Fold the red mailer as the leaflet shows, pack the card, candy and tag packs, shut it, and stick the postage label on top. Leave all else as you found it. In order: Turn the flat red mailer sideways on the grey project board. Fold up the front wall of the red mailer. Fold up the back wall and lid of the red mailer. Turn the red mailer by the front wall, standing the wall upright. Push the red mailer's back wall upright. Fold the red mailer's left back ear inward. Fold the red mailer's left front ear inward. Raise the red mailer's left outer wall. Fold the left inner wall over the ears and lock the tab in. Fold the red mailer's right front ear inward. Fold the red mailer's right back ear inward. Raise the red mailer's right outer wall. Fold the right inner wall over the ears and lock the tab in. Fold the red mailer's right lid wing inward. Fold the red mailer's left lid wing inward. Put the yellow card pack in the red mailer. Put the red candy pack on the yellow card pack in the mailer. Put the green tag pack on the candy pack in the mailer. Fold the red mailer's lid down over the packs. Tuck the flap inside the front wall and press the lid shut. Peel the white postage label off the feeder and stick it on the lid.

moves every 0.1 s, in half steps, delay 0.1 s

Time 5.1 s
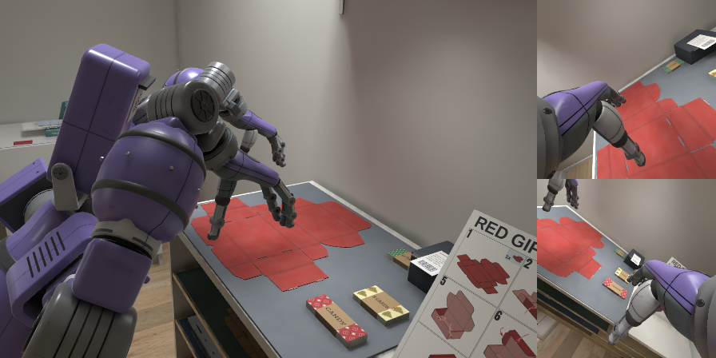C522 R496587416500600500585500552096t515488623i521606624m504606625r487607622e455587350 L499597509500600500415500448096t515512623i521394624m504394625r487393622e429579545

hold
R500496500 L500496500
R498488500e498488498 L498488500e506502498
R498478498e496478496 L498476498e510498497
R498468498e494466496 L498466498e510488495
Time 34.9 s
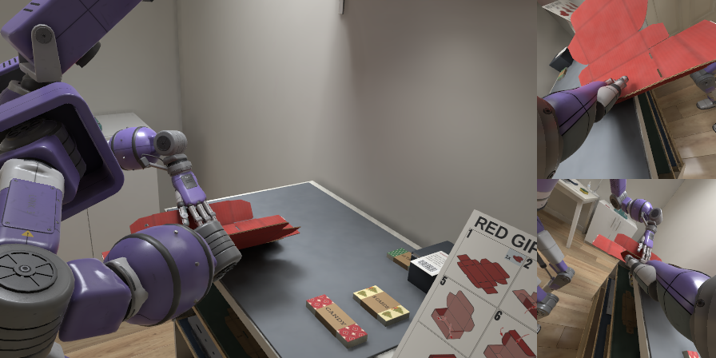C522 R472635435496599514475485596027t555604574i526642599m504650606r483642601e443573344 L451648532494600508434490574030t556396574i527357597m504346601r482355597e370611565

Ri500503496 Lm499514513
Ri500502497
Ri500502498m500499500 Lm499514513
Rm500503496
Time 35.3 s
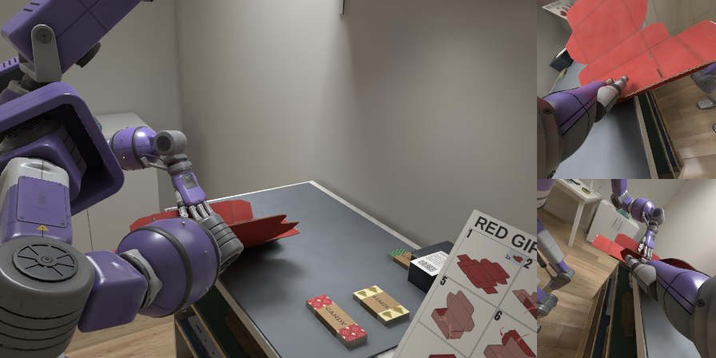C522 R472634436497599514475486596028t555604574i526643597m504650606r483642601e447572346 L452648532494600508434491574029t556396574i527357597m504346601r482355597e370611565

R502500501e491518499
Ri501501499e486532499
Re481540499 Lm500514513
Re483540503
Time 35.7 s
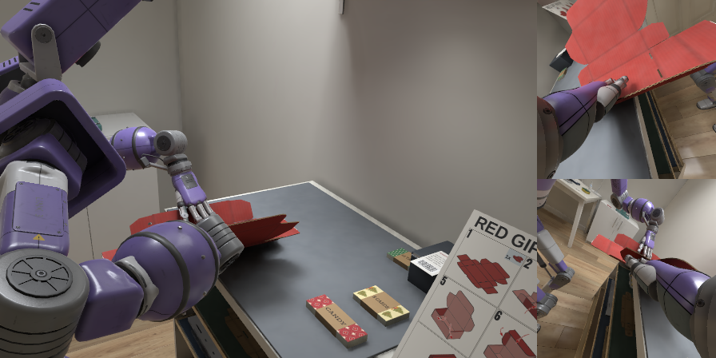C522 R472634436497599514475486596028t555604574i527643597m504650606r483642601e446575346 L452648532494600508434491574029t556396574i527357597m504347602r482355597e370611564

Re479546502
Re480552508 Lm500514514
Re477556511
Re483544510
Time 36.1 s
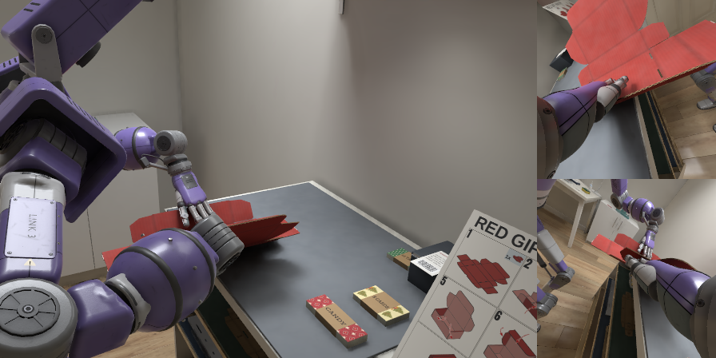C522 R472635436497599514475486596028t555604574i527643597m504650606r483642601e442585347 L452648532495600508433491574029t556396574i527357597m504346601r482355597e370611565

hold
Rr500499500
Ri500501499r500503496 Lm499514513
hold
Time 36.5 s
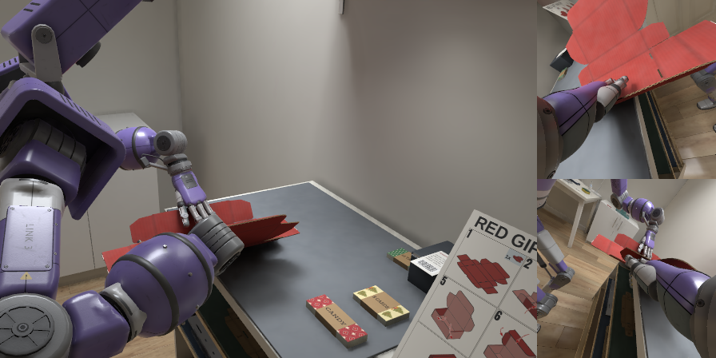C522 R472635436497599514475486596028t555604574i527643597m504650606r483640603e440590348 L452648532495600508433491574029t556396574i527357597m505346602r482355597e370611565

Rr499505494
R500502520500498500500
R498508548497496500500i499501498
R500510559496498499500r500499500
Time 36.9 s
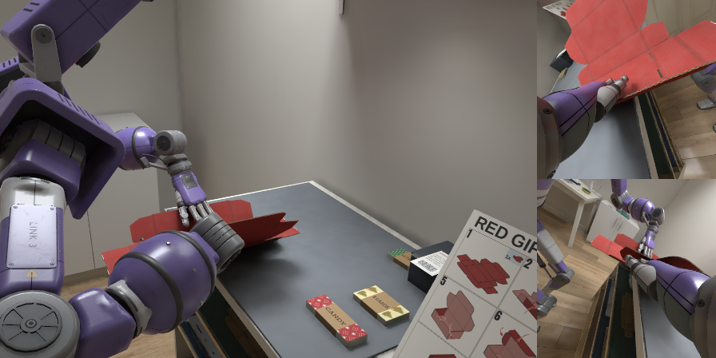C522 R471635439496599513474486596028t555604574i527643597m504650606r483642601e442589348 L452648532495600508434491574029t556396574i527357597m504347602r482355597e370611565

R504508552496500499500r500503496e571472524
R508506547496500499500i500501499e543524529
R510508554494500498500i500502499e532572545
R512512563492500497500
